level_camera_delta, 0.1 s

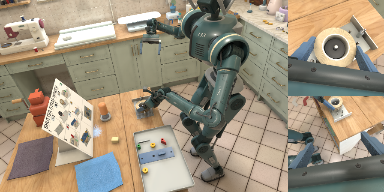R -42 650 1310, -16 68 -72, -99 -11 11, 110. L -111 838 992, -64 66 39, 52 1 85, 90. Base. Camera 880, -8 61 79, 99 13 0

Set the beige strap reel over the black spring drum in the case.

R500500500 L500508500500500500490
